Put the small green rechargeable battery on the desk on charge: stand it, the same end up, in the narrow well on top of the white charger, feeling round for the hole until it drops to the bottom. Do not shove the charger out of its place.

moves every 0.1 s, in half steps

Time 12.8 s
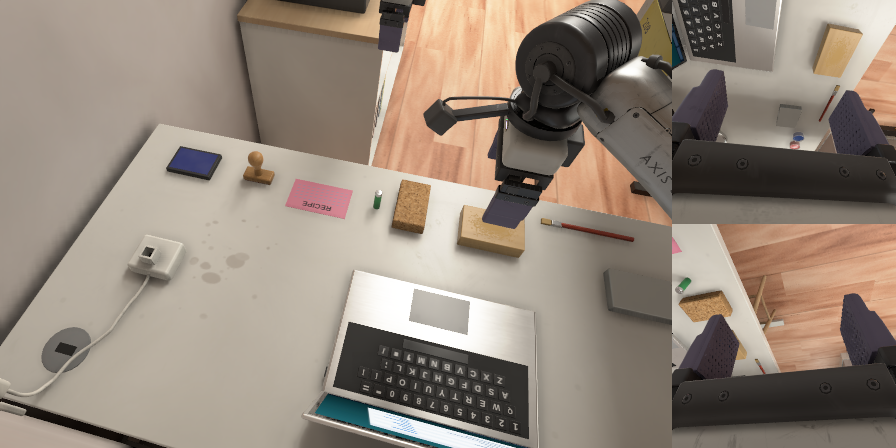C556 R531615437500600500527500596094e582578500 L553601331500600500527500596094e606578273

L500500500500500500460
L496504508500500500460
L488510522500500500460
L473522544500500500460
L461534564500500500460
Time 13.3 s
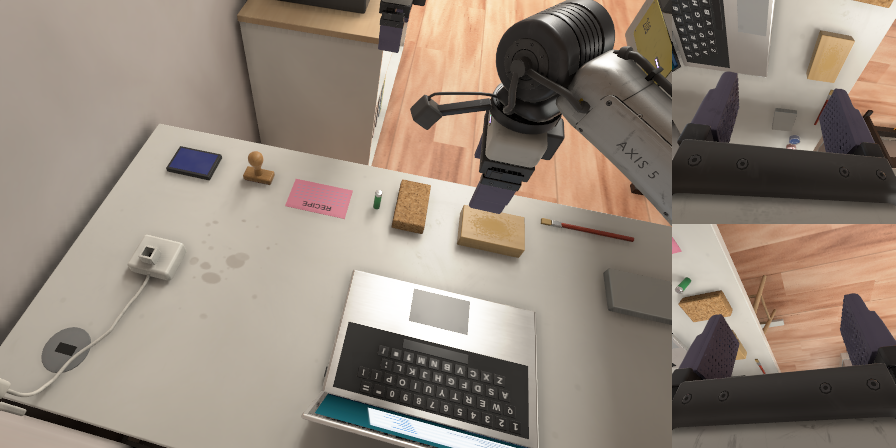C556 R531615437500600500526500596094e582578500 L550604337500600500527500596070e602574275

L453544577500500500467e431452543
L451552583
L451558583e421476555
L451564581e421488559
L453570577e425494561
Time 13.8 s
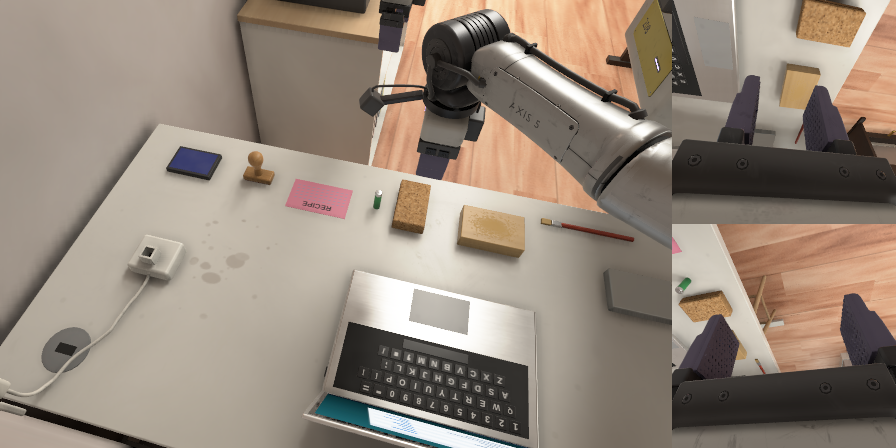C556 R531615437500600500527500596094e582578500 L537619358501600499527500596042e583565288

L455572575
L459578569
L463586564
L467592554
L473596546e453530553
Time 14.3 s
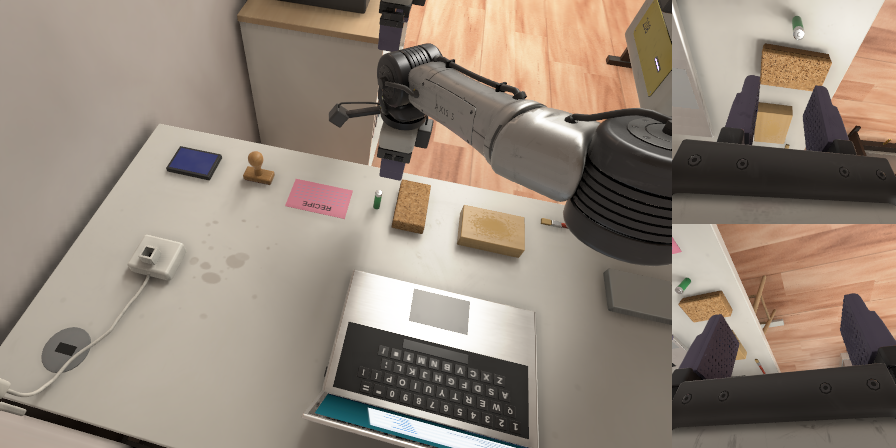C556 R531615437500600500527500596094e582578500 L528641375501600500527500596042e566568305

L480592532e463532544
L488580520e474528534
L492562510
L498542504
L498524500
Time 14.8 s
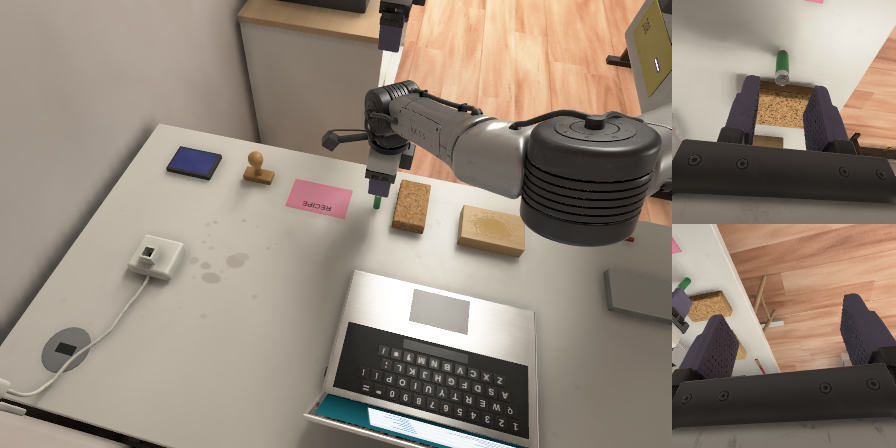C556 R531615437500600500526500596094e582579500 L526657379500600500527500596042e559575313

L500510500500500502500
hold
hold
L500500500
L498512498
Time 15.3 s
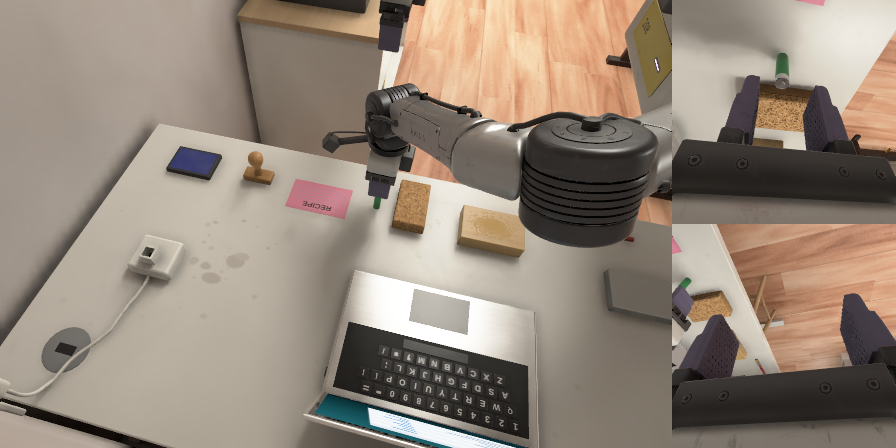C556 R531615437500600500526500596094e582579500 L526658379500600500527500596042e559575314

L498526498
L498538498
L500542500
L500534498e498530500
L500522500502500500500e502528494
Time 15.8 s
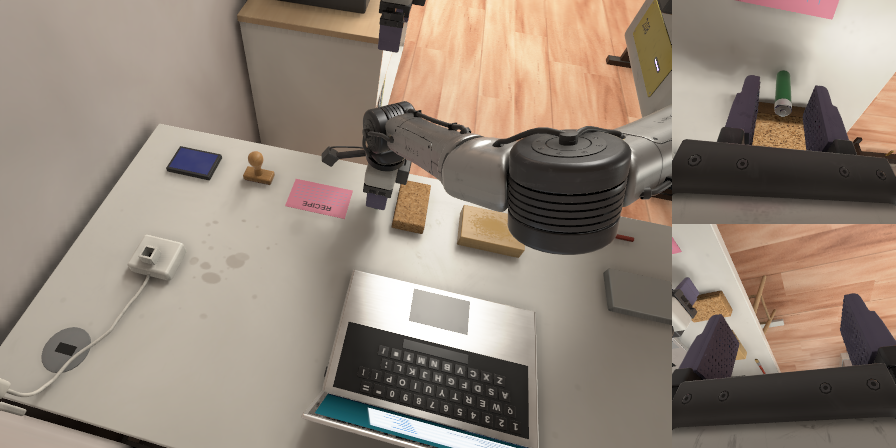C556 R531615437500600500527500596094e582579500 L525667378500600500527500596042e558581315

L500512498e502520494
hold
hold
hold
L502498500500500500460
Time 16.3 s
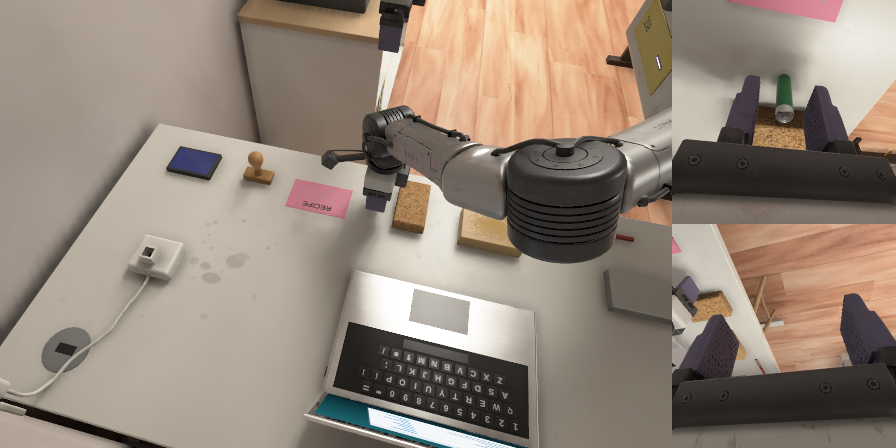C556 R531615437500600500526500596094e582578500 L525668378500600501527500596042e558583314

L500498500500500500460
L498500500500500500460
hold
L500500502500500500468
hold
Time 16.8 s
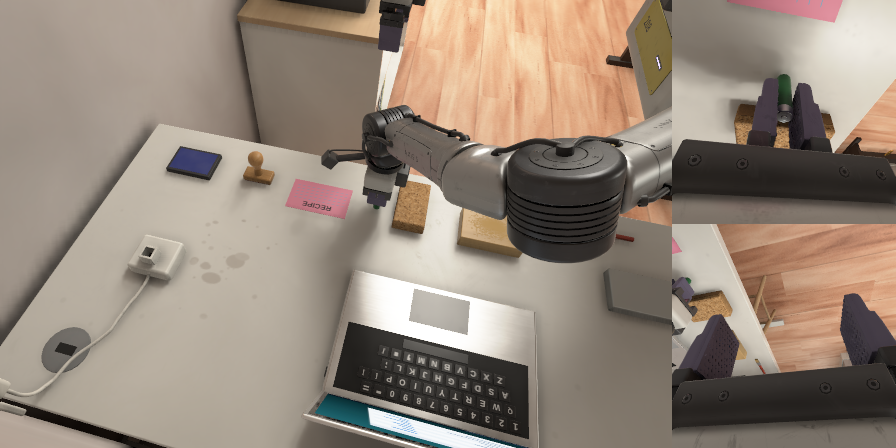C556 R531615437500600500527500596094e582578500 L525668378500600501527500596014e558583314

hold
hold
L500496498
L500482498
L498462496
L488434488
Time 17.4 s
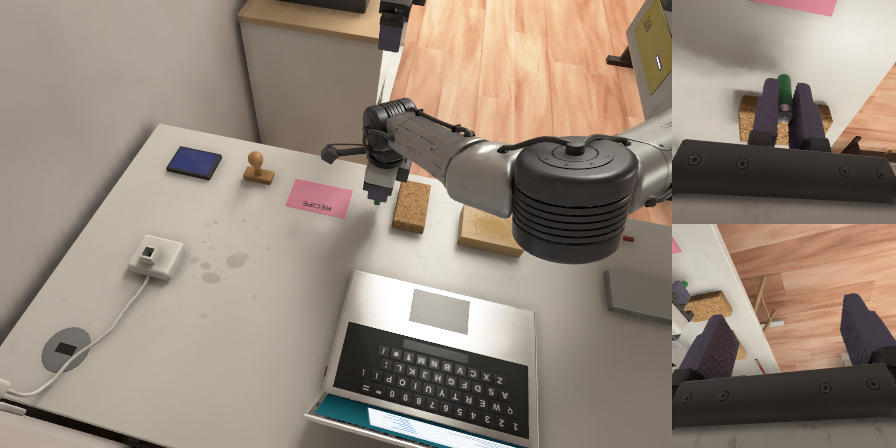C556 R531615437500600500527500596094e582578500 L525663378500600501527500596013e559581313

L478416476
L461414458e520462474
L445430439
L433452427
L427468421
